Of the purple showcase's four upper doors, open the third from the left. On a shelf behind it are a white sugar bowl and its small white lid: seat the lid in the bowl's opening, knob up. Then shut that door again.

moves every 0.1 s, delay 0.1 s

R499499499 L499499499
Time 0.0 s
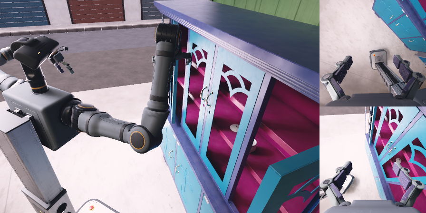C535 R512578437510567573599488497106e488614368 L345638544530595513583481448106e264604490

R499501499e500502500 L499501499e500501500
R499505499e500506501 L498505499e500506500
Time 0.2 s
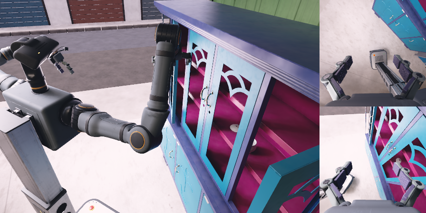C535 R512578437510568573599488497106e488614367 L345638544530595513583481448106e265604490

R498512499e502514502 L499512499e500516501
R498519499e502521503 L499519499e500521500
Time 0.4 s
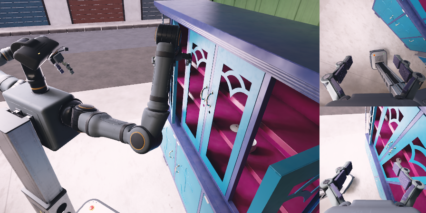C535 R512579437510567573599488497106e488614367 L345639544530595513583481448106e265604490

R498526499e507531512 L499526499e500533504
R499532499e509535515 L498532499e500546507
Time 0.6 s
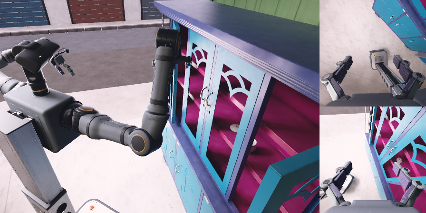C535 R512583437510568573599488497106e489617368 L345643544530595513583480448106e265608490

R499534499e507534512 L498534499e500549508
R499533499e503530504 L499532499e500538504
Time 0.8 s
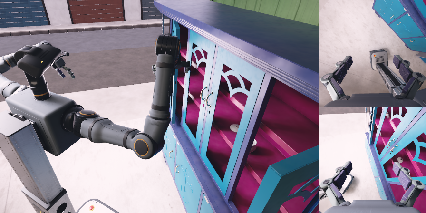C535 R512588437510568573599488498106e490623370 L345649544530595513583480448106e264615491

R498531498e500529501 L498529499e500532502
R498530497e500528500 L498527498e500526499
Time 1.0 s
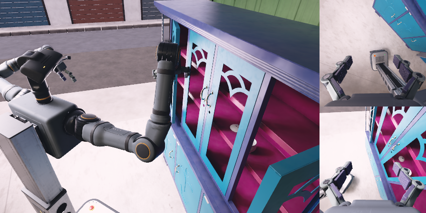C535 R512595438510568572599488498106e491631371 L345656545530595513583481448106e264625492

R498531497e500529501 L498528498e500531501
R498530498e500528500 L499528498e500527500
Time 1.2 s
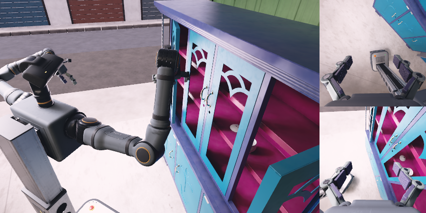C535 R512600437510568572599488498106e491636371 L345660544530595513583481448106e264630492

R499531499e500529501 L499530499e500530501
R499529499e500528500 L499528499e500525499
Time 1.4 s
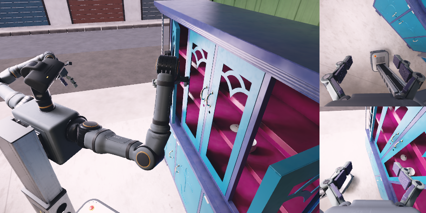C535 R512603437510569572599488498106e491639372 L345664544530595513583480448106e264633492

R499530499e500529501 L498529499e500530501
R498529498e500528500 L498527499e500526499
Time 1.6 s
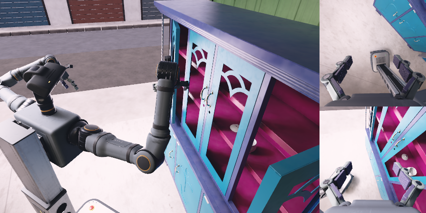C535 R512608437510569572599488498106e491644372 L345669544530595513583481448106e264638492

R498530498e500529500 L499528499e500528500
R498529498e500528500 L499527499e500525499
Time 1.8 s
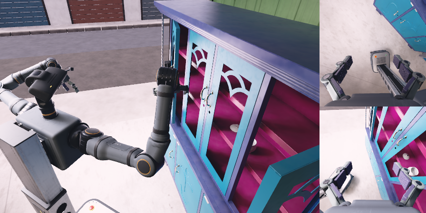C535 R512613437510568572599488498106e491649371 L345674544530595513583481448106e264643492

R498527498e498527497 L499525499e500517496
R499521499e491518485 L499520499e501505492
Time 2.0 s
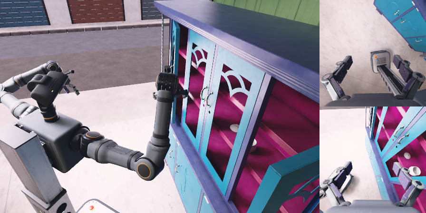C535 R512618437510568572599488498106e491654371 L345679544530595513583481448106e264647492

R499514498e491510486 L498513499e501500493
R499506498
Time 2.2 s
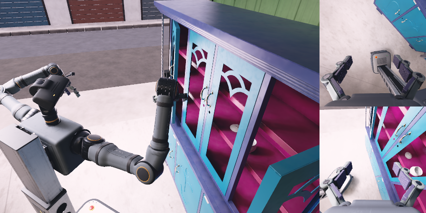C535 R512622437510568573599488497106e490658370 L345682544530595513583481448106e264649490

hold
hold
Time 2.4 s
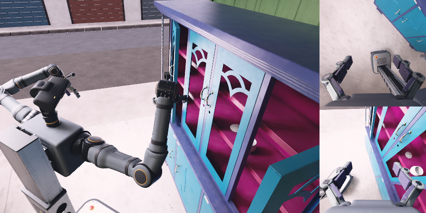C535 R512623437510568573599488497106e488659367 L345683544530595513583481448106e265649489

hold
hold
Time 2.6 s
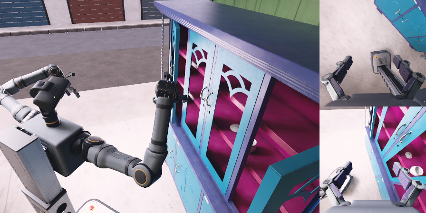C535 R512623437510568573599488497106e488659368 L345683544530595513583481448106e265649489

hold
R502507499496495497460
